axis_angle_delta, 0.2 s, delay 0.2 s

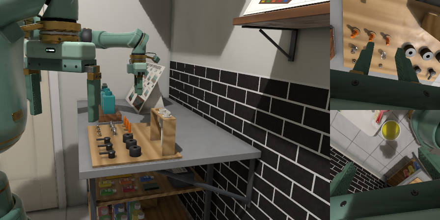R 385 -314 257, -1 -1 -100, -94 34 0, 110. L 495 320 187, 1 0 -100, 25 -97 0, 38. Base. Camera 536 -784 375, 6 97 -23, 100 -6 3

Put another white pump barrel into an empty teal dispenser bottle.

right position: 0.0 0.0 0.0; rotation: 1.00 -0.07 0.00 0.1
left position: 4.7 -8.9 -0.4; rotation: -0.45 -0.81 0.37 0.4
